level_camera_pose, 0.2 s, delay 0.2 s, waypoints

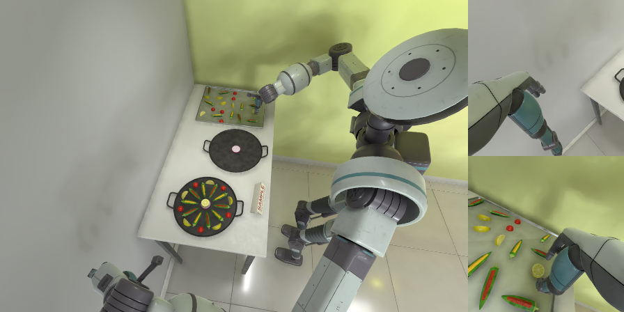R 179 1003 1073, -12 99 4, 18 -2 98, 33, tips 22 21 153, 22 94 155, 9 54 93. L -301 775 70, 0 100 0, 93 0 -37, 119, tips 21 13 152, 30 -130 154, 6 -130 154. Base. Camera 1925, 3 82 57, 100 -3 0
R545751518488599504518498598033t500500500i500500500m500500500 L425694268500600500593500463119t500500500i500500500m500500500 B500500500

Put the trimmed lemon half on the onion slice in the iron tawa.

R543757520488599504518498598031t500501500m500500501
